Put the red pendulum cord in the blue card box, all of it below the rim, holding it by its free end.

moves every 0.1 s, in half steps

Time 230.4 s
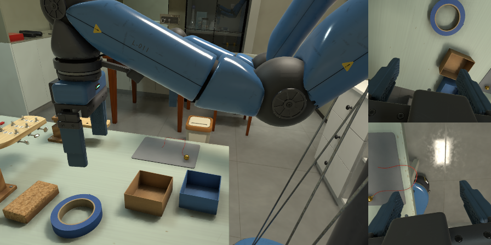C527 R498589472500600500501500600094e571544443 L465564343500600500501500600094e541528332

R500500500500500500460
R500500497500494500460
R498498490500486500460 L500498500
R497500479500476500500
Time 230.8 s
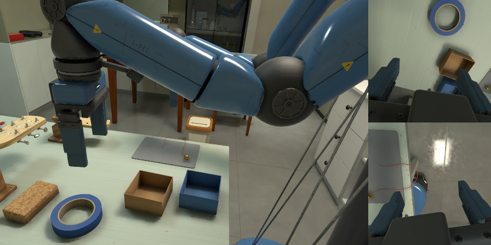C527 R497589470500600500494500600083e571544443 L465564343500600500501500600094e541528332

R496500471500466500460
R493502461500462500460
R493504452500462500461
R492508450500462500500
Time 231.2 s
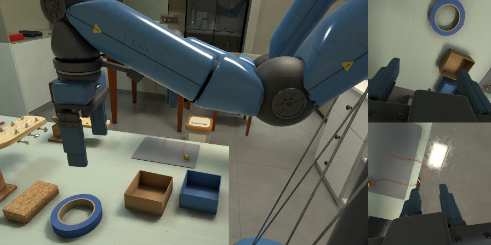C527 R496590461500600500465500594025e571545440 L465563343500600500501500600094e541528332

R492510450500462500500
R492514450500462500500
R491516451499462502500
R493520452499462502500
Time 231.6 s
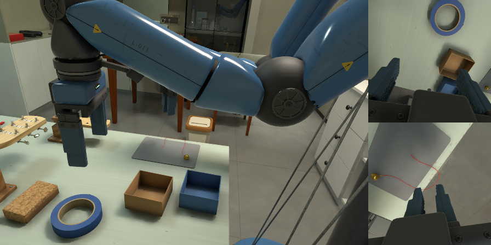C527 R494593450500600500440500580022e572545437 L465563343500600500501500600094e541528332

R493526455500462500500
R493532458498462499500
R492536462500462500500
R496540471500462500500
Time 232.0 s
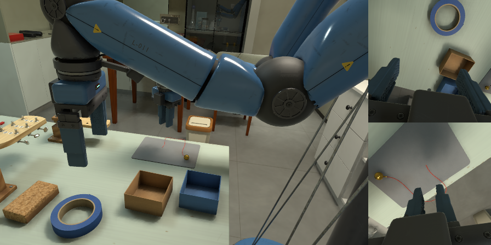C527 R492601441500600501419500558022e572545434 L465563343500600500501500600094e541528332

R497542479499462502500
R497540485499462502500
R499534492500462500500
R500526497500468500500
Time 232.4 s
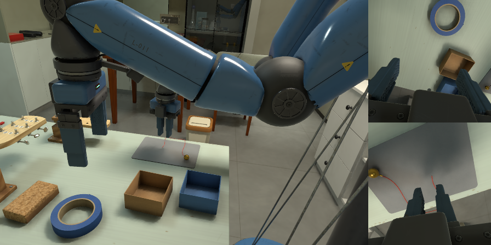C527 R492610438500600500405500532022e572545433 L465563343500600500501500600094e541528332

R500516500500474500500
R500508500500484500500
hold
hold
hold
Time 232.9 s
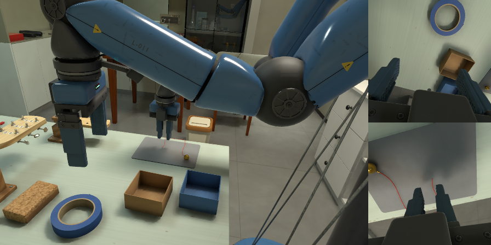C527 R492611438500600500403500523022e571545433 L465563343500600500501500600094e541528332

hold
R499514507
R497530516
R497538513
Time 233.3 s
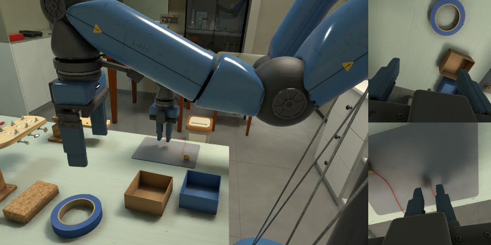C527 R491616440500600500403500523022e570545434 L465563343500600500501500600094e541528332

R499538507
R500530503
R500518500
R500508500
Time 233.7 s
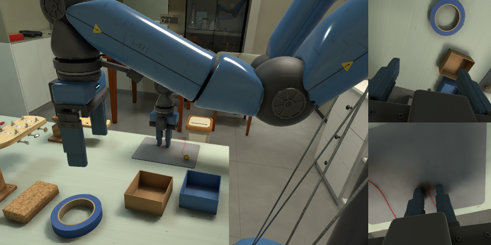C527 R491621441500600500403500523022e569544434 L465563343500600500501500600094e541528332

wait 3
R501504498
R501506498
hold
hold
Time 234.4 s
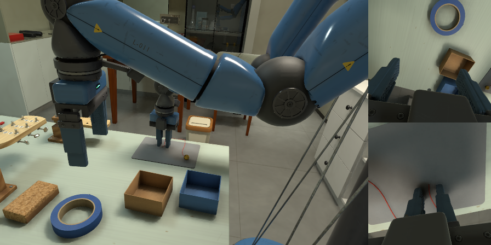C527 R491621441500600500403500523022e568544434 L465563343500600500501500600094e541528332

hold
R500506500500500500497
hold
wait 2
R500506500500500500497
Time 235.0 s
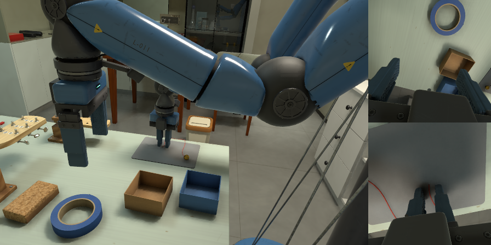C527 R491621441500600500403500523017e569544434 L465563343500600500501500600094e541528332

hold
R500506500500500500497
hold
R500506500500500500497
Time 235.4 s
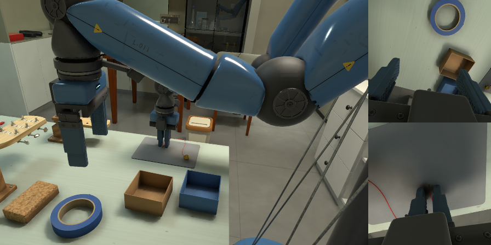C527 R491621441500600500403500523012e569544434 L465563343500600500501500600094e541528332

hold
R500506500500500500497
hold
R500506500500500500497
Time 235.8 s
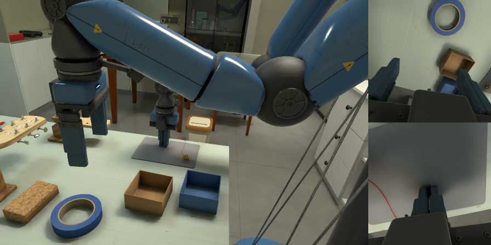C527 R491621441500600500403500523002e569544434 L465563343500600500501500600094e541528332

hold
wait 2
R501496498
R505476494
R514448480499500504500
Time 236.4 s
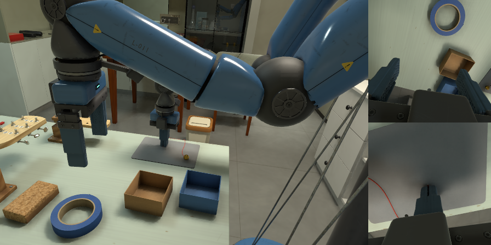C527 R492619440500600500403500523001e570545434 L465564343500600500501500600094e541528332

R528426463497500510500
R539418449493500518500
R544420443492500522500
R547422440491500524500
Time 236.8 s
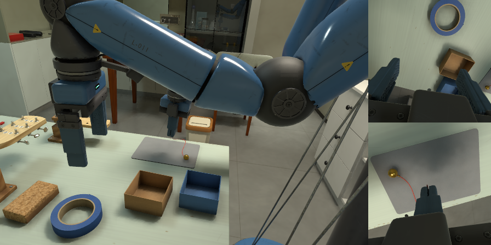C527 R499602430487599496403489524001e586549431 L465563343500600500501500600094e540528332

R547422440491500524500
R544422443490500525500
R540420445490500525500
R534422456491500524500
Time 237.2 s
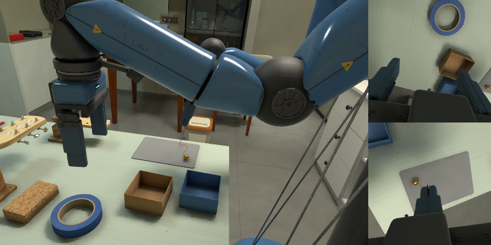C527 R509585418469594489407472525001e604550431 L465564343500600500501500600094e540528332

R525428466491498524500
R516442477491498521500
R508460491492500516500
R503476497494500511500
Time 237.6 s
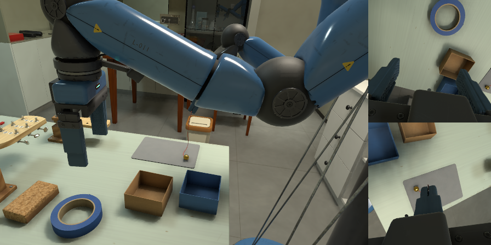C527 R513572413455588483412460527001e613550433 L465563343500600500501500600094e540528332

hold
hold
R500500500
hold
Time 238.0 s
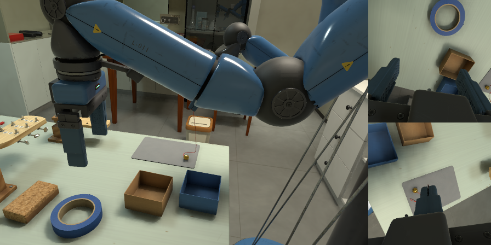C527 R513571413453587482413459527001e614550433 L465563343500600500501500600094e541528332

hold
hold
R500492500e500492500 L500492500e500494500
R500478500e500478500 L500478500e500480500
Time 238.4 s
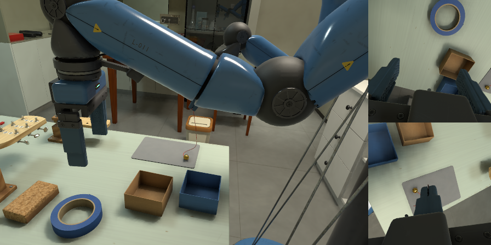C527 R513570413453587482413459527001e614549433 L465563343500600500501500600094e541527332

R500464500e500466500 L500464500e500464500
R500452500e497460500 L501452498e500458500
R503448500e497458500 L503448500e497456500
R503454500e500458500 L502454501e500458500
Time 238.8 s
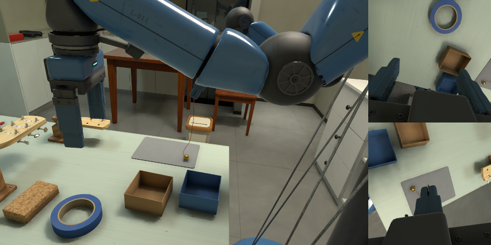C527 R513560413453587482413459527001e614541433 L465553343500600500501500600094e540518332

R500460500e500460500 L500460500e500458500
R497460500e500460500 L500460500e500460500
R500464500e502460501 L500466500e501460498
R500480500e507466501 L500480500e503470500
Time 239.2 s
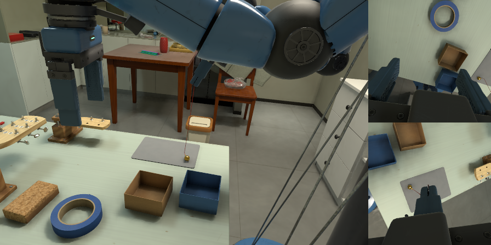C527 R513552413453587482413459527001e614531433 L465544343500600500501500600094e540509332

hold
hold
hold
hold
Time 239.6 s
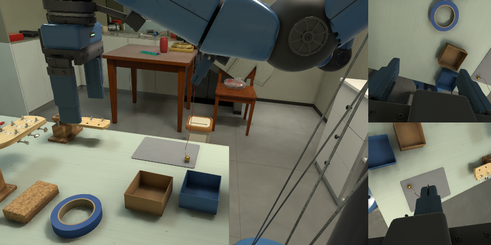C527 R513551413453587482413459527001e614529433 L465544343500600500501500600094e541508332

R500498500 L500498500
hold
hold
hold
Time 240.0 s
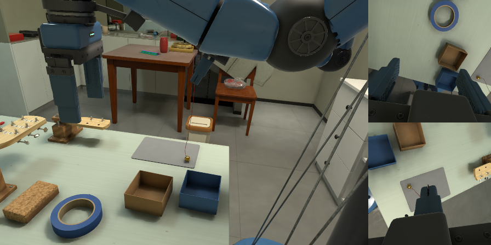C527 R513551413453587482413459527001e614530433 L465544343500600500501500600094e541508332

hold
hold
hold
hold
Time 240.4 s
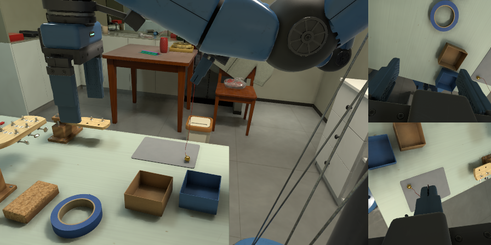C527 R513551413453587482413459527001e614530433 L465544343500600500501500600094e541508332

hold
hold
hold
hold
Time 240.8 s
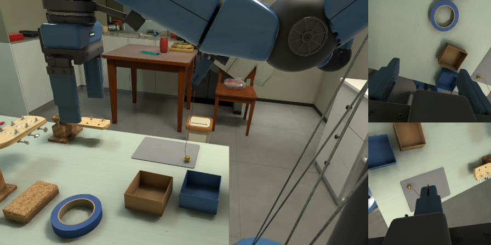C527 R513551413453587482413459527001e614530433 L465544343500600500501500600094e541508332

hold
hold
hold
R500492500
R500484500
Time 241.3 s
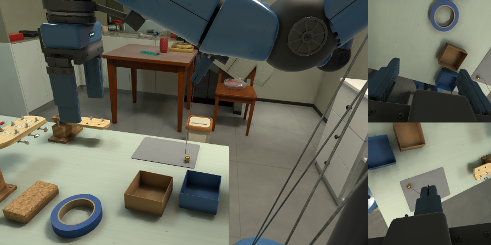C527 R513550413453587482413459527001e614530433 L465544343500600500501500600094e541508332

R501480498
R500480500
R500480500
R501480498
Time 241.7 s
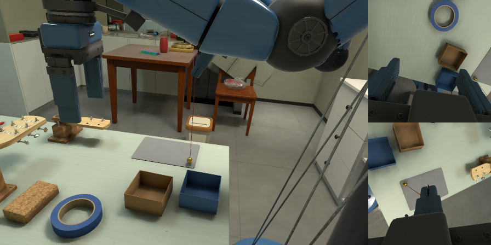C527 R513546413453587482413459527001e612530433 L465544343500600500501500600094e541508332

R502472494
R502462488
R501458480
R503456471
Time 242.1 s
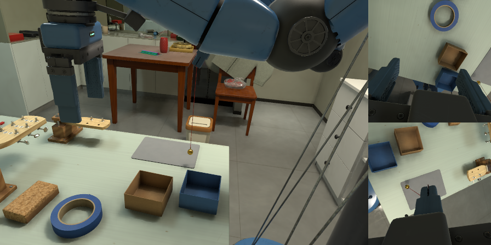C527 R513537409453587482413459527001e608530432 L465544343500600500501500600094e541508332

R503458461
R504466454
R505478447
R505486444
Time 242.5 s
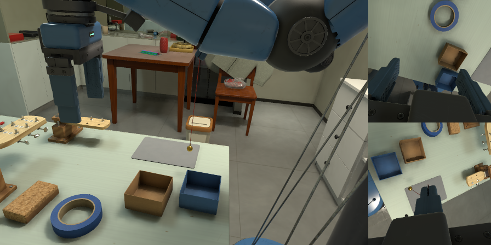C527 R514531399453587482413458527001e601530431 L465544343500600500501500600094e541508332

R507494444
R507498444500500500500
R505500447
R504500451
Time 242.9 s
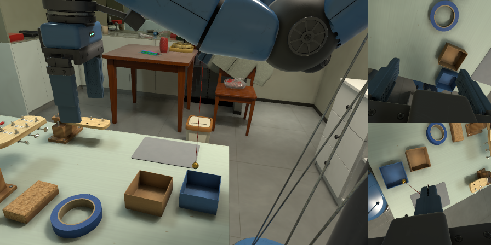C527 R516531386453587483413458527001e597530429 L465544343500600500501500600094e541508332

R505498460
R504498467
R503498477
R501500486
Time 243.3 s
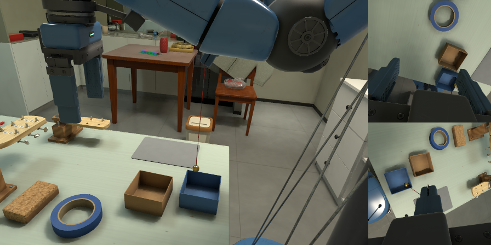C527 R517531380453587483413459527001e595530426 L465544343500600500501500600094e541508332

hold
hold
hold
hold
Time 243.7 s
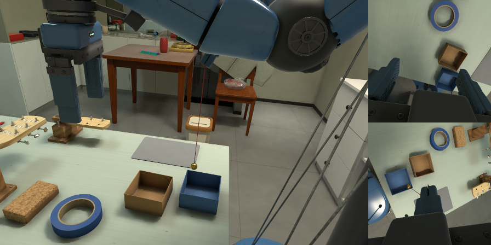C527 R516531380453587482413459527001e595530426 L465544343500600500501500600094e541508332

hold
hold
hold
hold
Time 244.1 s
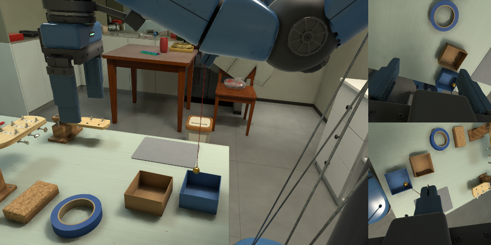C527 R516531380453587482413459527001e595530426 L465544343500600500501500600094e541508332

hold
hold
hold
hold
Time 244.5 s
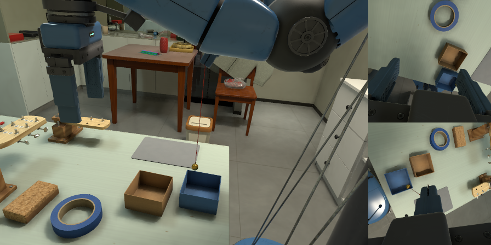C527 R516531380453587482413459527001e595530426 L465544343500600500501500600094e541508332

hold
hold
hold
hold
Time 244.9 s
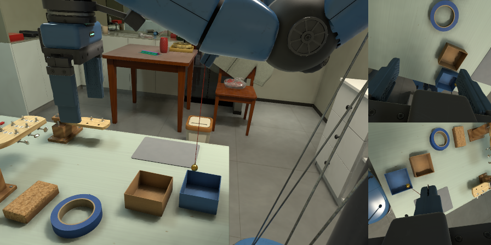C527 R516531380453587482413459527001e595530426 L465544343500600500501500600094e541508332

hold
hold
hold
hold
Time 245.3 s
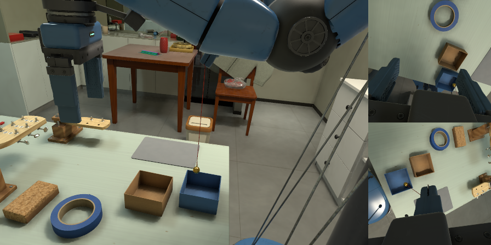C527 R516531380453587482413459527001e595530426 L465544343500600500501500600094e541508332

R501514498
R504530493
R512544482
R520556470
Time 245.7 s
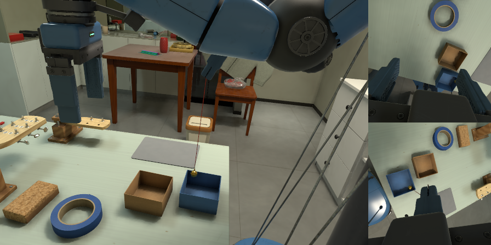C527 R518539377453587483413459527001e598530428 L465544343500600500501500600094e541508332

R524564465
R521568468
R505578491
R486588514
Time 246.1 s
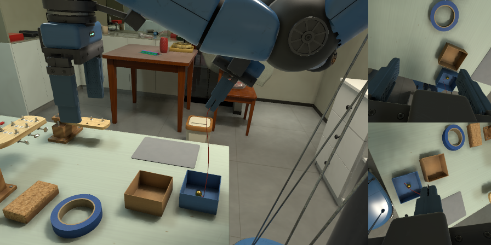C527 R520555372453587483413458527001e603530433 L465543343500600500501500600094e541508332

R481586523501500496500
R485576518502500491500
R496566502505500488500
R510560482506500487500
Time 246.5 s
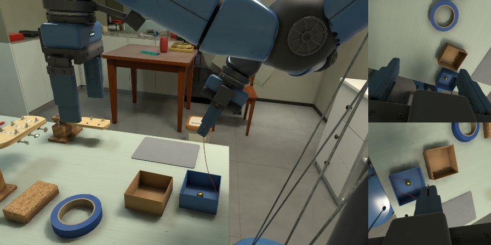C527 R518572374460590485410464526001e604530433 L465544344500600500501500600094e541508332

R517558470504500485500
R520558467506500484500
R518558468506500484500
R513558477506500484500
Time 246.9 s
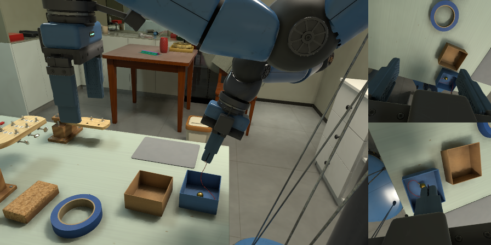C527 R522585367471595489407474525001e599530429 L465543343500600500501500600094e541508332

R506558489504500485500
R500556500504500485500
R498558509506500484500
R495558512506500484500
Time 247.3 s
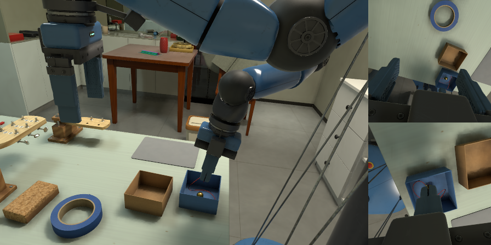C527 R522599368482598494404484524001e593530424 L465544343500600500501500600094e541508332

R496558515504500485500
R499556514504498485500
R499552514506500484500
R497546513507500485500
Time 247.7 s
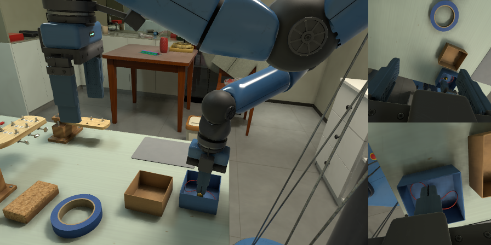C527 R521611371494600498403495523001e586528419 L465543343500600500501500600094e541508332

R498534512505500488500
R499520507503500490500
R500510503
hold
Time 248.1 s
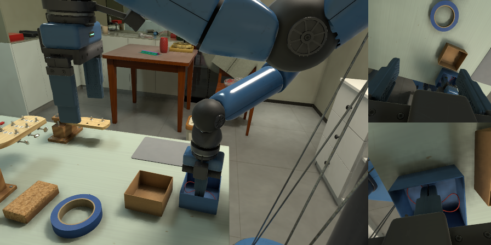C527 R521616372500600500403500523001e581527416 L465544343500600500501500600094e541508332

hold
hold
hold
hold
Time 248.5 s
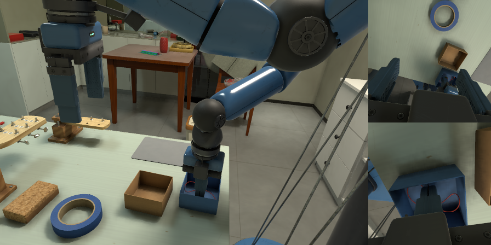C527 R521616372500600500403500523001e581527416 L465544343500600500501500600094e541508332

hold
hold
hold
hold
